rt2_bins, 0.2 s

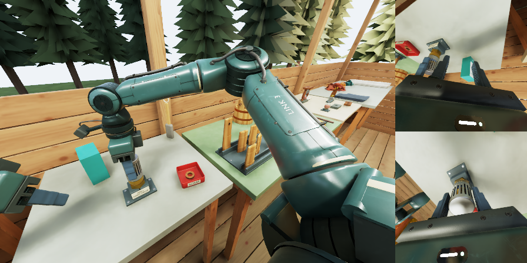R 456 -61 905, -1 0 -100, 97 -22 -1, 53. L 406 100 955, 40 -28 -88, 57 82 0, 53. Base. Camera 104 -52 1199, 71 -50 -50, -57 -82 0

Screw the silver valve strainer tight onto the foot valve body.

0 128 128 128 128 127 127 116 128 128 128 128 128 128 131 128 128 128
